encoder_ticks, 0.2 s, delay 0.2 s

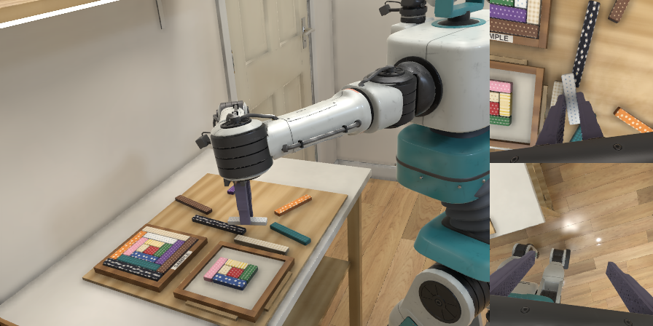R joints 115 54 -88 129 -65 98 -104, 316 -197 251, 0 0 -100, 0 -100 0, 128. L joints 91 87 -102 122 84 -81 77, 339 394 66, 1 0 -100, 67 -75 1, 21. Torso joints 354. Camera -473 916 669, 75 -50 -43, -59 -80 -11
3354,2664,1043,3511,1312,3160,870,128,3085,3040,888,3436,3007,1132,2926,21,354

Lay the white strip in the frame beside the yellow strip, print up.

3355,2663,1043,3511,1312,3160,870,128,3111,3252,857,3469,2992,1123,2590,16,353
